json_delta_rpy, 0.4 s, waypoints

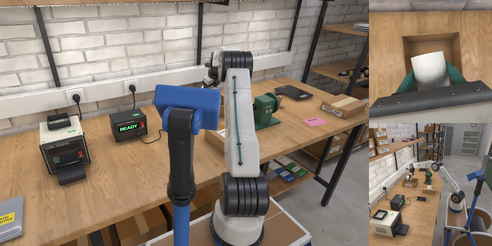R 965 -385 128, 36 -6 -93, 16 -98 13, 70. Camera -138 375 699, 76 -41 -51, -47 -88 1

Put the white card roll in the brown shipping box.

{"arm": {"position": {"x": 0.7, "y": -7.3, "z": -76.0}, "rotation": {"roll": -0.4, "pitch": -0.5, "yaw": -3.0}, "grip": 0.54}}
